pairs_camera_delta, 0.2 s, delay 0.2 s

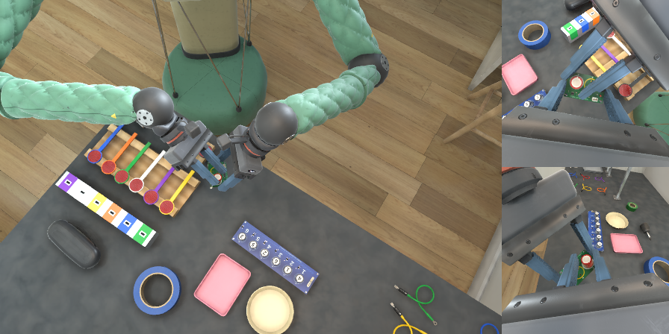R -79 18 870, 62 69 37, -44 70 -57, 27. L -69 14 895, -58 49 65, -16 -85 50, 69. Camera 976, 0 -33 -94

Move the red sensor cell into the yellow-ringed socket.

R: position x=+0 y=+0 z=+1 grip=-27 | L: position x=+0 y=+0 z=+0 grip=-10
